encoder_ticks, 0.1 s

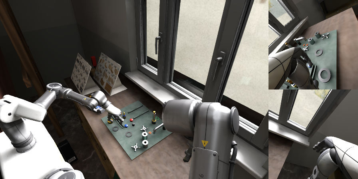R joints 86 109 -47 102 -89 97 -137, 455 -481 1224, 0 1 -100, 88 -48 0, 104, tips 9 -10 133, 25 112 135, 7 113 135, -11 113 131. L joints 53 65 -62 130 65 -52 18, 540 141 836, 0 0 -100, -50 87 0, 29, tips 15 -19 122, 17 -82 123, 7 -47 80, -11 -43 72. Torso joints 623. Base. Camera 101 -566 1690, 55 61 -57, 71 -70 -5
3028,3294,1519,3211,1036,3155,493,104,9,-10,133,25,112,135,7,113,135,-11,113,131,2651,2789,1343,3530,2784,1457,2253,29,15,-19,122,17,-82,123,7,-47,80,-11,-43,72,623,0,0,2048

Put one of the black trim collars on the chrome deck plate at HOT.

3028,3293,1519,3210,1036,3155,493,104,9,-10,133,25,112,135,7,113,135,-11,113,131,2645,2788,1342,3534,2774,1457,2258,29,14,-19,122,17,-82,123,7,-47,81,-11,-43,72,623,0,0,2048
